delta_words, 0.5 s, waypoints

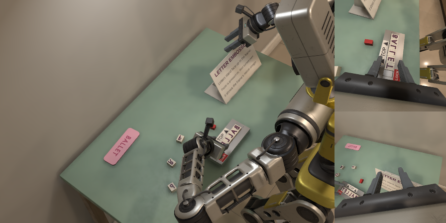R 117 1222 1206, -70 71 7, 11 0 99, 44. L 62 1386 875, 42 73 54, 79 0 -62, 44. Base. Camera 1445, -7 80 59, 100 9 0

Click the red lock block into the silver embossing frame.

R right 0 L left 22 up 1 away 102 ccw 6 B500500500
